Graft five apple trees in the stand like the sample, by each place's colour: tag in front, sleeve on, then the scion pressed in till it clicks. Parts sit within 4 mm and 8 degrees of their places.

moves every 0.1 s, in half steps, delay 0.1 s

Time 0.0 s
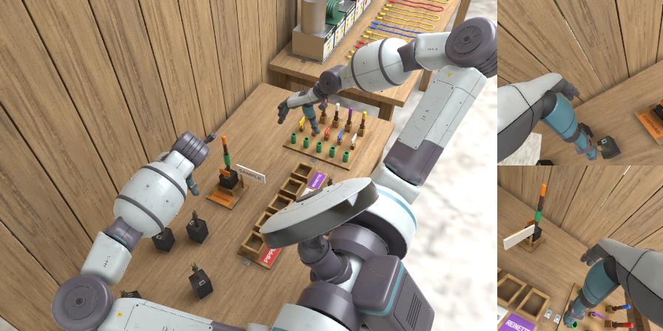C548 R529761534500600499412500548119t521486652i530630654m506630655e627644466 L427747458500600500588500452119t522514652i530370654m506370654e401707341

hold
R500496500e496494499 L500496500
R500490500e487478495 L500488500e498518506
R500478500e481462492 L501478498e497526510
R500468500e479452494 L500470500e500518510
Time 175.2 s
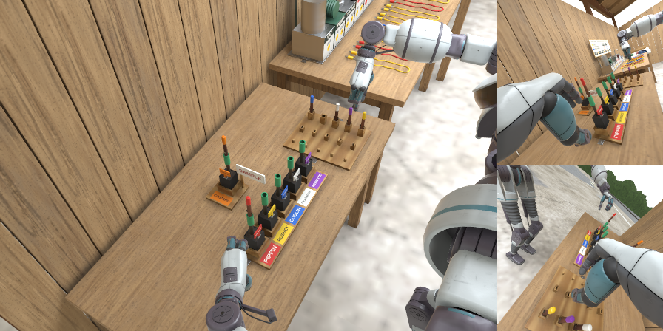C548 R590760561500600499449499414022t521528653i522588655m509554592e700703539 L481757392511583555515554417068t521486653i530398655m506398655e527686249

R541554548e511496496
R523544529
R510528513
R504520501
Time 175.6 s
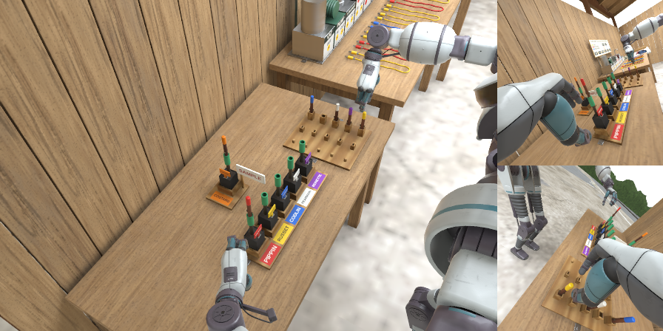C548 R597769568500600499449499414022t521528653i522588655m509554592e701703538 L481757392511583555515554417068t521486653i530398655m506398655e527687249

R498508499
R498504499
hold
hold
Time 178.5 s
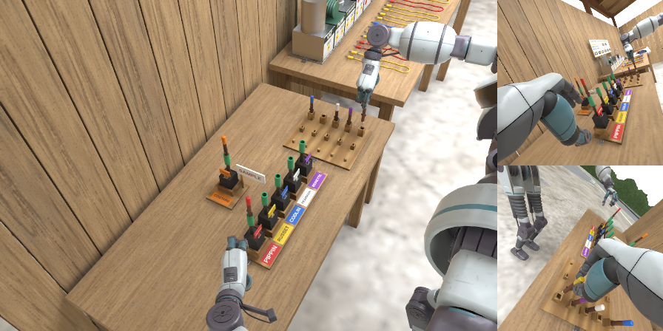C548 R594764565500600500449500414001t522540653i525570655m509554583e702702538 L482757392511583555515554417068t521486653i530398655m506398655e527686249

R434430428499498502500
R429434422m500501498
R426434422
R426436422
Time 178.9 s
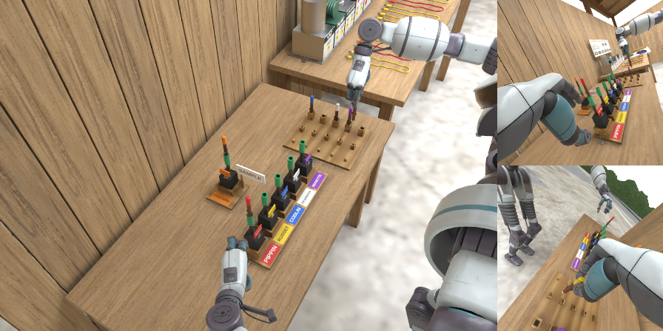C548 R578747548500600500450500413001t522540653i525570655m509555580e693704541 L481757392511583555515554417068t521486653i530398655m506398655e527686249

R423440420m500501499
R423446417e429522510
R421454413e423520508
R418470413e416526503
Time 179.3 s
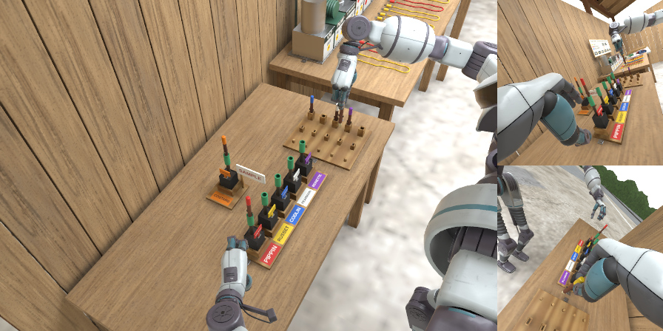C548 R564736532500600500450500413002t522540653i525570655m509556579e682708542 L481757392511583555515553417068t521486653i530398655m506398655e527686249

R416484409e412532499
R415496408497498500500e410534495
R415500408
R415500408
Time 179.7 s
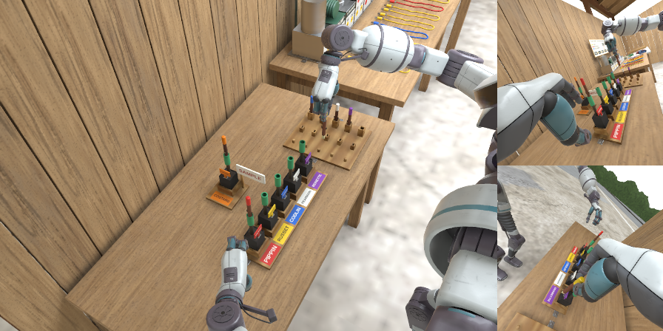C548 R544733510500600500451500413002t522540653i525570655m509556579e657716542 L481757392511583555515554417068t521486653i530398655m506398655e527686249

R416502406
R415496408498500503500
R416492409
R416492409
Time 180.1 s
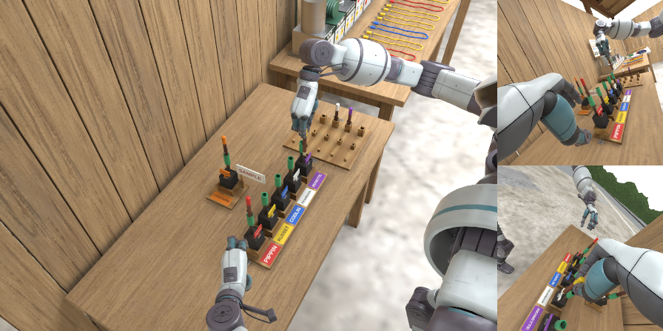C548 R525732491500600499451499413002t522540653i525570655m509556579e636721537 L481757392511583555515553417068t521486653i530398655m506398655e527686249

R416492409
R415488408e400498465
R418488407500498503500
R421490413
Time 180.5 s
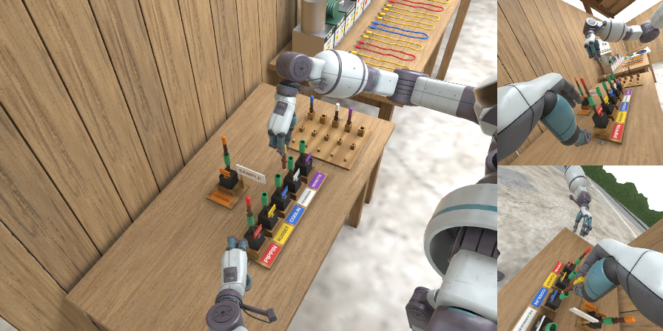C548 R509730473500600499451499413002t522540653i525570655m509556579e619722532 L481757392511583555515553417068t521486653i530398655m506398655e527686249

R428500420
R444508441499500502500
R466516463
R485518483
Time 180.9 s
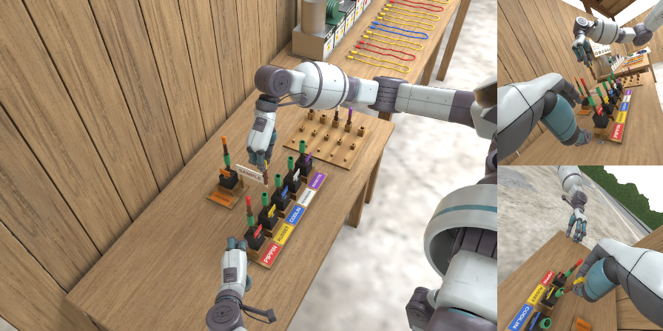C548 R495731457500600499452499412002t522540653i525570655m509556579e600722522 L481757392511583555515554417068t521486653i530398655m506398655e527686249

R497514498
R500508503
Rt502510498i501491497
R500502500
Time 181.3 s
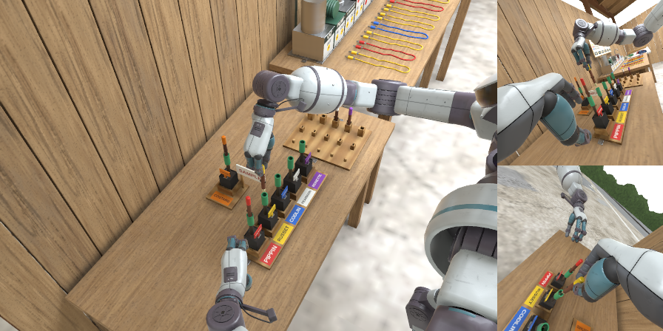C548 R494733457499600498452498412002t522540653i525570655m509556579e600723521 L482757392511583555515554417068t521486653i530398655m506398655e527686249

hold
hold
hold
R502508497
R502518494503500500500
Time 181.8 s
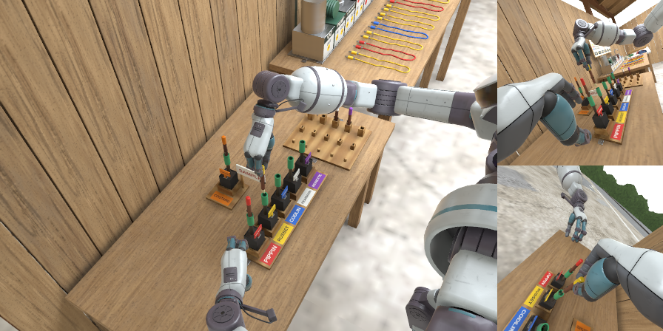C548 R494733457499600498452498412002t522541653i525570655m509556579e600723522 L481757392511583555515554417068t521486653i530398655m506398655e527686249

R501528493
R500532497501500498500
R500536500
R500534500
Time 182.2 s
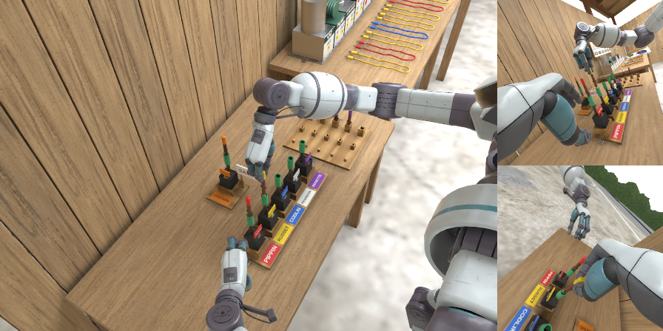C548 R495740456500600500452500412002t522541653i525570655m509556579e601726520 L481757392511583555515554417068t521486653i530398655m506398655e527686249

R500526500
R502518501
hold
hold
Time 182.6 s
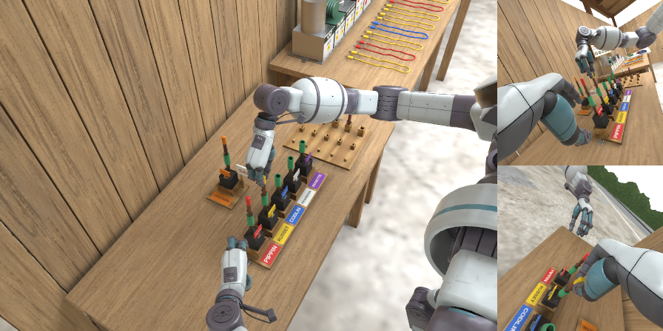C548 R495745456500600500452499412002t522541653i525570655m509556579e602728520 L481757392511583555515554417068t521486653i530398655m506398655e527686249

hold
Rt501505499i501495499
R500498500t500501500i500499500
Rt500499500i500501500
Rt500499500
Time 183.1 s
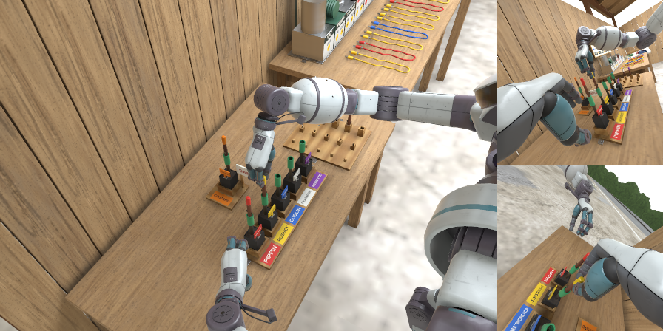C548 R495744456500600500452499412003t522540653i525571655m509556579e602728520 L481757392511583555515554417068t521486653i530398655m506398655e527686249

Rt500499500
Rt500499500i500501500
Rt500495500i499505500m500500501
Rt500491499i498512499m500500502
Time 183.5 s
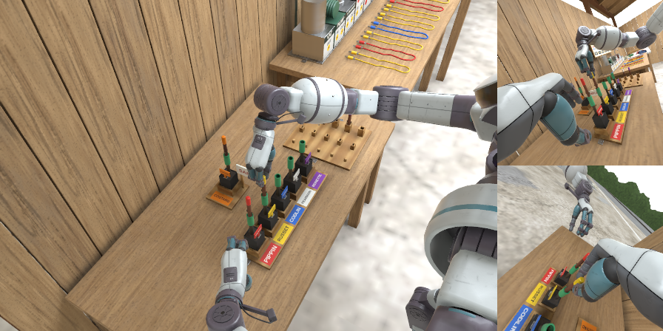C548 R495744456500600500452499412005t522539653i524572655m509556579e602728520 L481757392511583555515554417068t521486653i530398655m506398655e527686249

R500498500t500490500i498513500m500499509
R500496500t500492500i499512500m500499506
R500484500t500496500i499506500m500499509
R500472503t500499500m500500507
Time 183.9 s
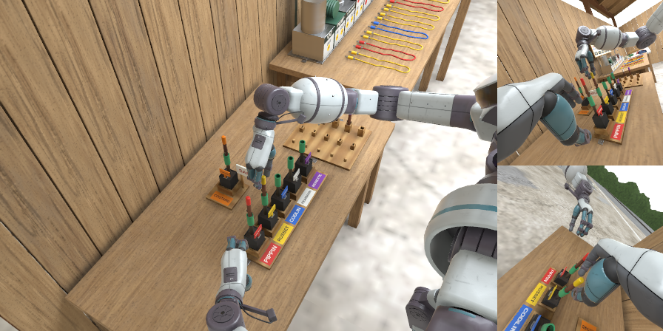C548 R495744456500600500452499412020t521529653i523585655m509554585e602728520 L481757392511583555515554417068t521486653i530398655m506398655e527686249

R505452517
R513444538
R528458575
R540484608e558480546
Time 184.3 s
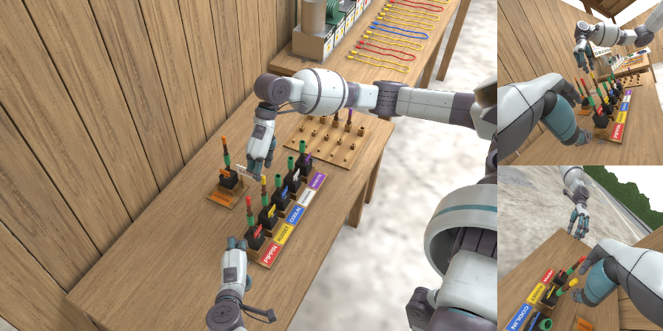C548 R496735460499600500452500412023t521528653i522588655m509554592e602723523 L481757392511583555515554417068t521486653i530398655m506398655e527686249

R545498624
R544500626
R545502621m500500501
R543504620501502498500
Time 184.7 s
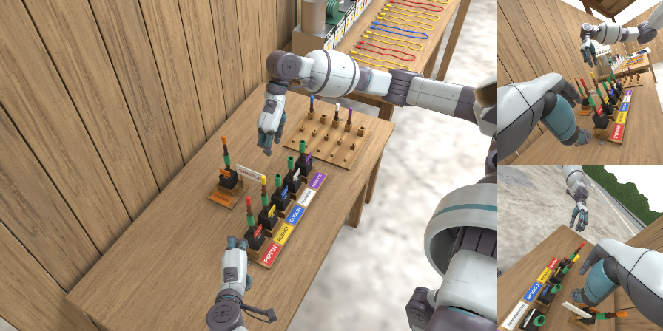C548 R506733488499600499452499412023t521528653i522588655m509554592e619720533 L481757392511583555515554417068t521486653i530398655m506398655e527686249

R543502620
R545500621e555476528
R545500624
R545500624
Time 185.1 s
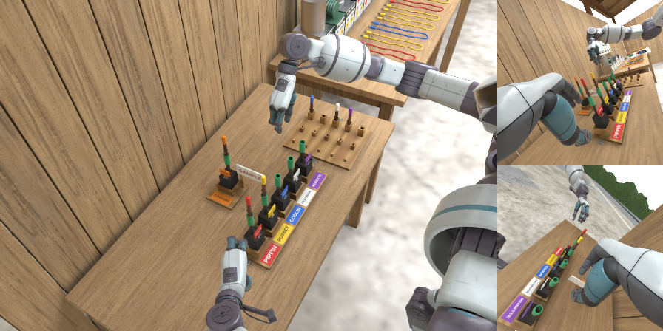C548 R516733514499600500451499413023t521528653i522588655m509554593e631716539 L481757392511582555515554417068t521486653i530398655m506398655e527686249

R545502621
R543502620
R543508620501502498500
R541522619e523480513
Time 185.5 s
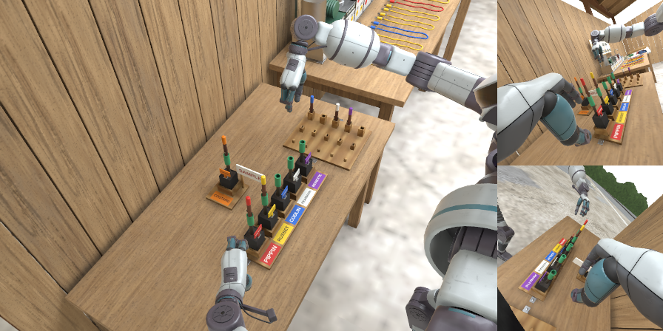C548 R524733537499600499451499413023t521528653i522588655m509554593e637713541 L481757392511583555515554417068t521486653i530398655m506398655e527686249

R541538616e518484509
R539550612e512490504
R539560606
R538568604504502498500
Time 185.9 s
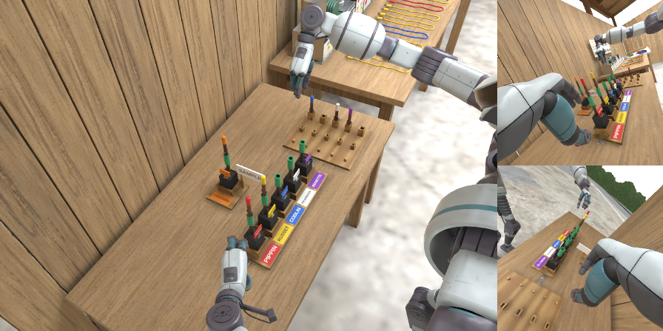C548 R533740562499600499450499413023t521528653i522588655m509554593e641710543 L481757392511583555515554417068t521486653i530398655m506398655e527686249

R537572602
R536572600
R534572593
R529570583
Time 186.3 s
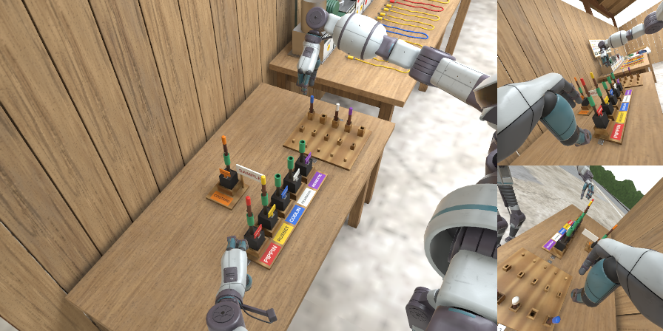C548 R542755584500600499449499414023t521528653i522588655m509554593e638710543 L481757392511583555515554417068t521486653i530398655m506398655e527686249

R520562559
R511550534
R503532515
R499518504
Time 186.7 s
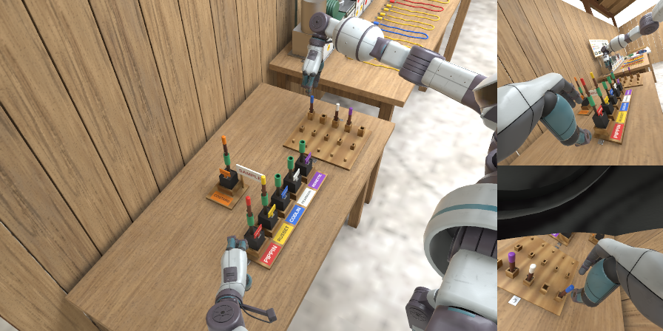C548 R547769598500600500449500414023t521528653i522588655m509554593e628708541 L481757392511583555515554417068t521486653i530398655m506398655e527686249

R498508499
R498506499
hold
hold
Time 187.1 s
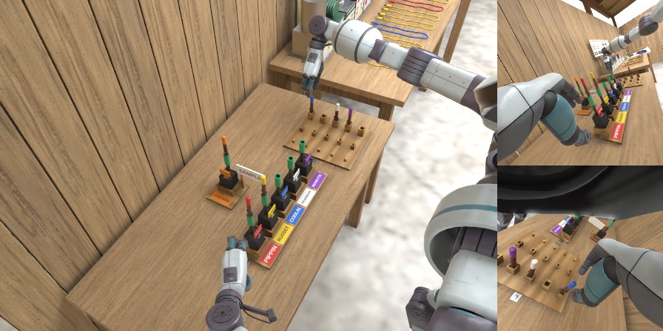C548 R547770598500600501449501414023t521528653i522588655m509554593e628708541 L481757392511583555515554417068t521486653i530398655m506398655e527686249

hold
hold
R500512497t500504500i500497500
R498526496499500502500t500505500i501495500
R498534496t500505500
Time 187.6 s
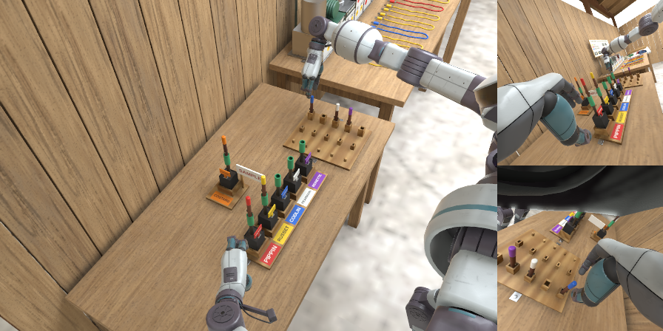C548 R547772598500600501449501414021t522529653i522587655m509554593e628709541 L481757392511583555515554417068t521486653i530398655m506398655e527686249

R498534499t500504500i501495500
R500530500t500504500i500496500
R500526500t500504500i500496500
R500516500t500504500i500496500
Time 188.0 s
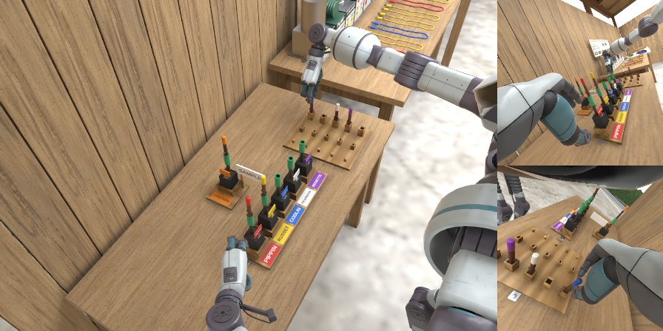C548 R546779597500600500449500414012t522535653i523581655m509554593e626711539 L481757392511583555515554417068t521486653i530398655m506398655e527686249

R500510500t500504500i501496500
R500504500t500504500i501496500
Rt499504500i500496500
Rt499504500i500496500
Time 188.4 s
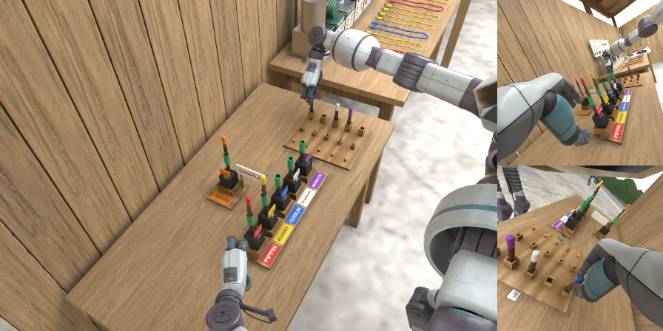C548 R546781597500600500449500414005t522540653i524576655m509554593e625712539 L481757392511583555515554417068t521486653i530398655m506398655e527686249

Rt499504500i500496500
Rt500505500i500495500
Rt500502499i500498499m500500499
Rt501506498i501494498m500500497
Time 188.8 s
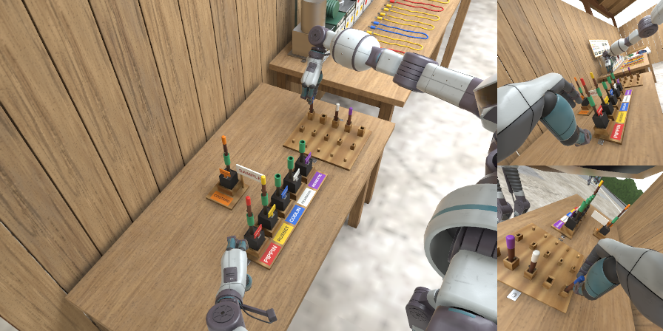C548 R546781597500600500449500414001t521542654i524573656m509554593e625712539 L481757392511583555515554417068t521486653i530398655m506398655e527686249

R499490502t502510496i502490496m500499496
R499476502m500499496
R500462500t501510497i502490497m500500496e513484510
R501458498m500500496e516484512
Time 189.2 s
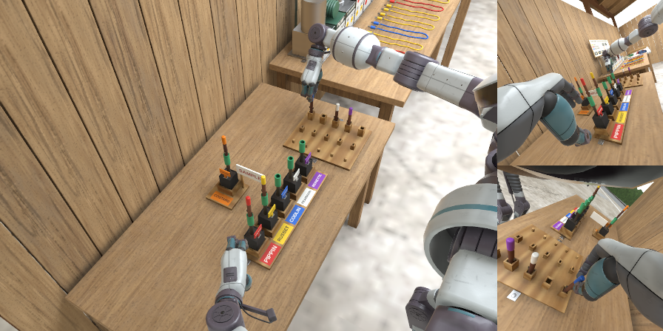C548 R546778598500600500449500414000t521543653i524572654m509554589e626711539 L481757392511583555515554417068t521486653i530398655m506398655e527686249

R500454500m500500496e513484510
R497452498m500500496e511488509
R482440484e514488508
R467432461m500500496e514492508
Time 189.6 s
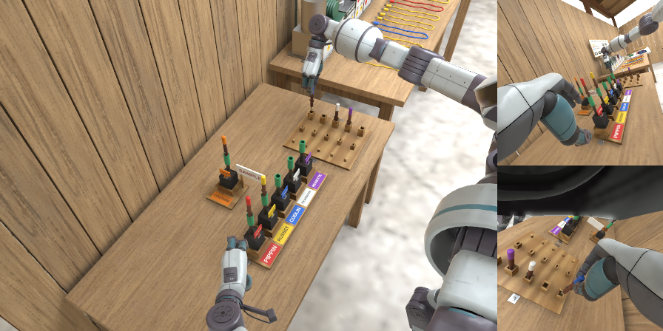C548 R546767597500600501449500414000t521543653i525572655m509554584e629708541 L481757392511583555515554417068t521486653i530398655m506398655e527687249

R452426442e509498505
R440424430e496496505
R432428424498498499500m500501498
R431430423
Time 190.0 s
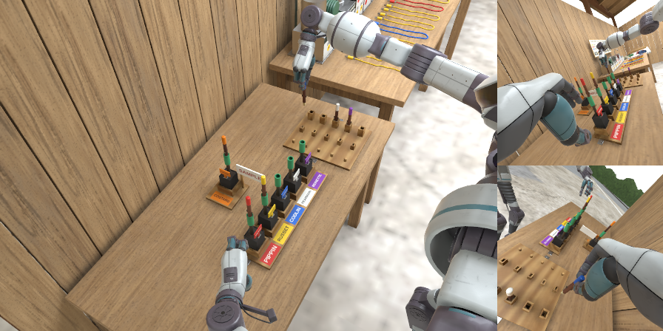C548 R535752584500600501450501414000t521543653i525572655m509554581e631707542 L482757392511583555515554417068t521486653i530398655m506398655e527687249

R432434421
R434438415
R436446409499498502500e475498493
R441454403e476500491
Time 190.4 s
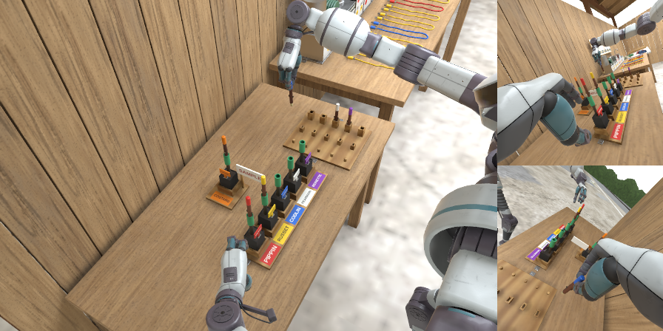C548 R519736564500600501451501413000t521543653i525572655m509555579e624705541 L481757392511583555515554417068t521486653i530398655m506398655e527686249

R449472394e481512488
R455488386e487522487
R459500384e487528487
R463502382e484528485
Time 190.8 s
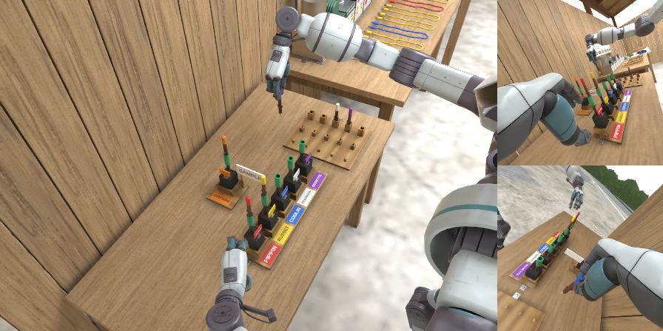C548 R510732543500600501451501413000t521543653i525572655m509555579e621707539 L481757392511583555515554417068t521486653i530398655m506398655e527687249

R470498383499498502500e484526485
R478496379e487524485
R488496376t502510498m500501499e490524487
R498490376
